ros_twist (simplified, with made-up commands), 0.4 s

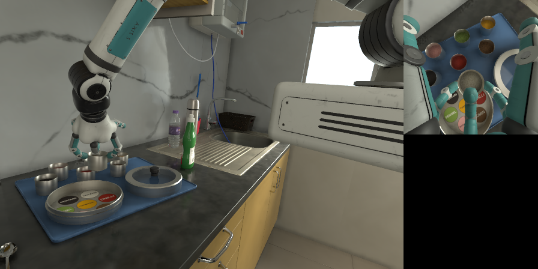R 676 248 980, 52 -26 -82, -85 -24 -47, 100, tips 0 -118 127, 112 -36 130, 21 27 148, 12 -17 93, -32 -11 148. Base. Camera 7 502 1204, 68 -70 -22, -70 -71 9

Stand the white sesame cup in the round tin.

twist: {linear: {x: -0.028, y: 0.066, z: -0.033}, angular: {x: 0.00, y: 0.01, z: -0.01}}
gripper: {position: 0.085}
thumb: {thumb_x: 0.000, thumb_y: 0.000, thumb_z: 0.000}
index: {index_x: 0.000, index_y: 0.000, index_z: 0.000}
middle: {middle_x: 0.000, middle_y: 0.000, middle_z: 0.000}
ring: {ring_x: 0.000, ring_y: 0.000, ring_z: 0.000}
little: {little_x: 0.000, little_y: 0.000, little_z: 0.000}
cmd_vel: {linear: {x: 0.000, y: 0.000}, angular: {z: 0.000}}
